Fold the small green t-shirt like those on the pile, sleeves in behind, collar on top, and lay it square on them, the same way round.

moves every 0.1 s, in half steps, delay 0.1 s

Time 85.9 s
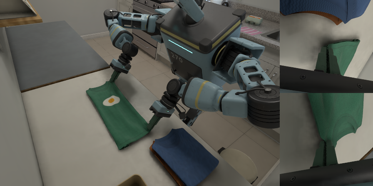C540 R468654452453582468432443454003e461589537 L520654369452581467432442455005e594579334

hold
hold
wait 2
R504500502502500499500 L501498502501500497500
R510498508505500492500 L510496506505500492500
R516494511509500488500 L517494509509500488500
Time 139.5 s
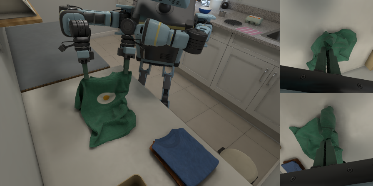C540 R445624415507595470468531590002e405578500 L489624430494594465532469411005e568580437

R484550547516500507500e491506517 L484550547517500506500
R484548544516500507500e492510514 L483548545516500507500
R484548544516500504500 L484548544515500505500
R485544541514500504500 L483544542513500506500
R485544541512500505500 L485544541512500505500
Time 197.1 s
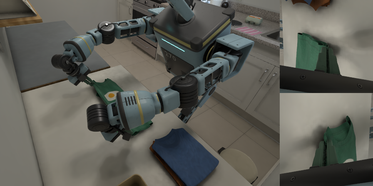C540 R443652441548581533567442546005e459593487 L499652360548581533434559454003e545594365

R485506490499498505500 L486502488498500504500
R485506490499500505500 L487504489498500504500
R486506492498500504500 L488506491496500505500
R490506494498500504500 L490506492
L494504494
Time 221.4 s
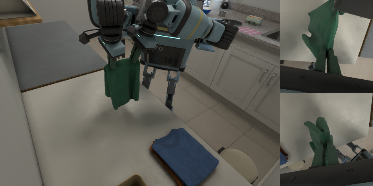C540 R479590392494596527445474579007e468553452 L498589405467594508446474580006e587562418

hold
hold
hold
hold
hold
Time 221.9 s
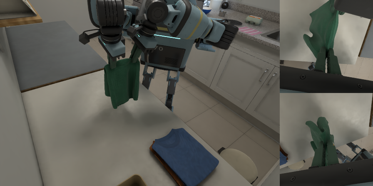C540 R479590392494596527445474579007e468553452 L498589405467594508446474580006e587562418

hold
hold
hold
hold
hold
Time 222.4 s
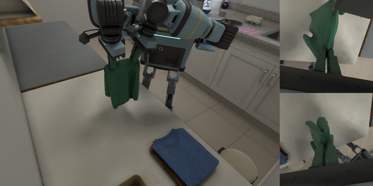C540 R479590392494596527445474579007e468553452 L498589405467594508446474580006e587562418

hold
hold
hold
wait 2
B501502500
B503507500
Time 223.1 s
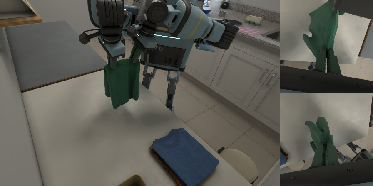C540 R479590392494596527445474579007e469553451 L498589405467594508445474580006e587562418

B505512500
B507518500
B508523500
B510526500
B511529500
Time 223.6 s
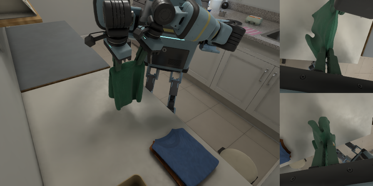C540 R486590388494596527445474580007e475553447 L504589400467594508445474580006e594562413

B513532500
B514535500
B514536500
B514536500
L501498502 B513535500
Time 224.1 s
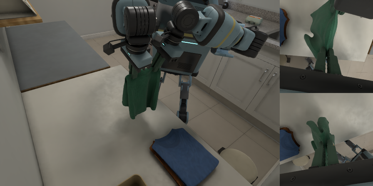C540 R504590375494596527445474579007e494553433 L522589388467594508445474580006e613562399

B512533500
B512531500
B511528500
B509524500
B508519500
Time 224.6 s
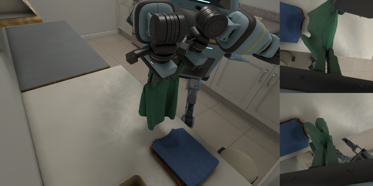C540 R518590365494596527445474579007e507553425 L536589378467594508446474580006e625562391

B506514500
B504509500
hold
hold
hold
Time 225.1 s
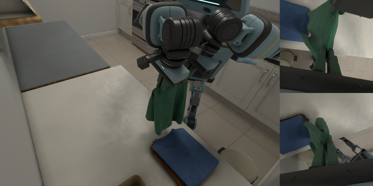C540 R524590361494596527445474579007e512553420 L542589373467594508446474580006e631562386

hold
L500500500 B501501500
R499500503 L499500503
R497500506 L499500505 B502502501
R496500509 L495500508 B503502502
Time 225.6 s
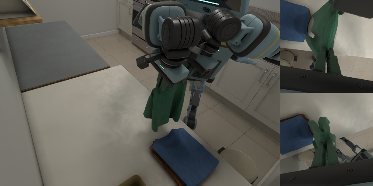C540 R523590361494596527445474579007e511552420 L542589374467594508445474580006e631562386

R496500509 L496500509 B504502502
R494500510500502500500 L494500510 B505502502
R492500514 L492498514500502500500 B505503502
R490500515 L490500515 B506503502
R492498518 L491500517 B507503503
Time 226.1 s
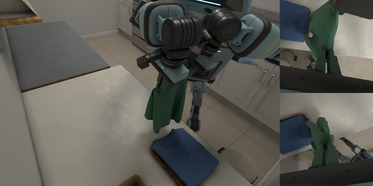C540 R523590361494596527445474580007e508551420 L542589374467594508445474580006e632562384

R491498519500502500500 L491500517500502500500 B507504503
R489500521 L491500519 B508504503
R490500522502502499500 L490500522 B508504504
R487500522 L489500521501502502500 B508505504
R487500522 L488500523 B509505504
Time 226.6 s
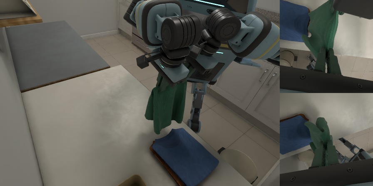C540 R523590361494596527445474579007e501548419 L542589374467594508445474580006e633562380

R489500525500502500500 L489500525 B510505504
R486500524 L488500523500502500500 B509505504
R486500524500502500500 L487500522 B509505504
R488498526 L488498523500502500500 B509505504
R488498526501502502500 L488498523 B510505504
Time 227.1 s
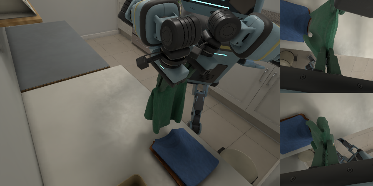C540 R523590361494596527445474579007e496546417 L542589374467594508445474580006e633561376

R488500523 L488500523 B509504504
R489500521 L488502523502502499500 B509504504
R487500522500502500500 L490500522 B508504503
R490500522 L491500519500502500500 B508504503
R490500522 L491500519 B508504503
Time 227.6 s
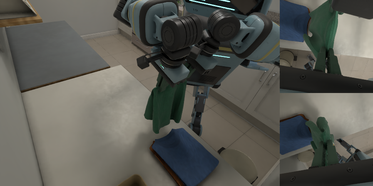C540 R523590361493596527445474579007e493545416 L542589374467594508445474580006e633560373

R491500517502502499500 L491500517 B507504503
R490500515 L492500514 B506504503
R493500516 L493498516500502500500 B506503503
R495498515 L495498515 B505502502
R493500511 L494500510 B504502502
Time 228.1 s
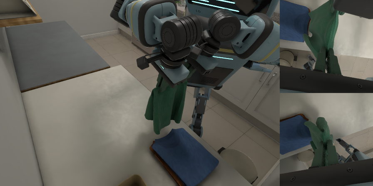C540 R523590361494596528445474579007e491545414 L542589374467594508446474580006e634560370

R493500509500502500500 L493500509 B503502502
R497498506 L497500506 B503502501
R499498505 L498500504
R499500503
hold
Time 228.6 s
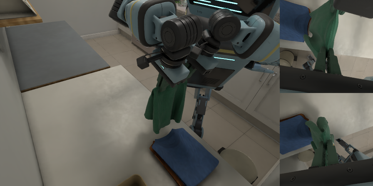C540 R523589361494596527445474580007e490544414 L542589373467594508445474580006e634560369

hold
hold
hold
hold
hold
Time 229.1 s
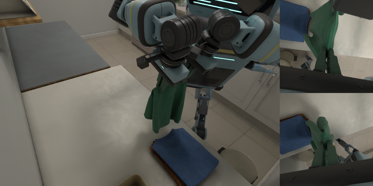C540 R523589361494596528445474579007e490545414 L542589374467594508445474580006e634560369

hold
hold
hold
hold
hold
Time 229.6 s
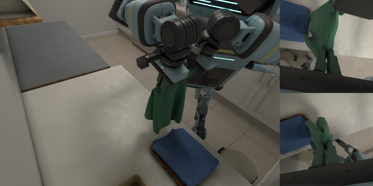C540 R523590361494596528445474579007e490545414 L542589374467594508445474580006e634560369

hold
hold
hold
hold
hold
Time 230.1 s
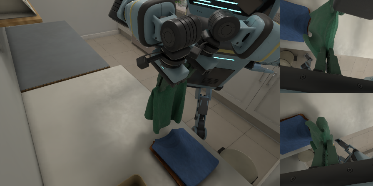C540 R523590361494596528445474579007e490545414 L542589374467594508445474580006e634560369

hold
hold
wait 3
R499500503 L499500503 B500500501
R496500509500502500500 L498500508500502500500 B502498504
R494500517500504500500 L496500514500504500500 B504496509
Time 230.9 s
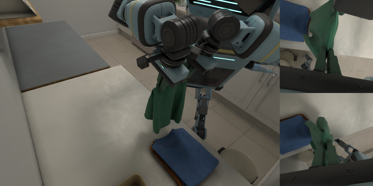C540 R523589361494596527445474580007e489544414 L542589374467594508445474580006e634560369

R490500522500506500500 L492500518500506500500 B505494514
R490500527502508499500 L491500524500506500500 B506493517
R491500531502508499500 L493500527500508500500 B507493519
R489500532500506500500 L493500527500508500500 B508493519
R491500531500506500500 L494500525502508499500 B508493518
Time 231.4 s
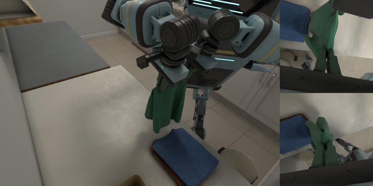C540 R523590361494596528445474580007e484545411 L542589374467594508445475580006e634559369

R492500526500506500500 L493500523502506499500 B506493516
R492500521501506502500 L495500519500504500500 B505495513
R496498516 L498498515 B503497509
R501498509500502500500 L501498506501502502500 B501498505
hold
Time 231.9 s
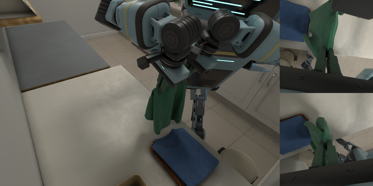C540 R523590361493596528445473579007e479545406 L542589374467594508445474579006e634559369

hold
hold
hold
hold
hold
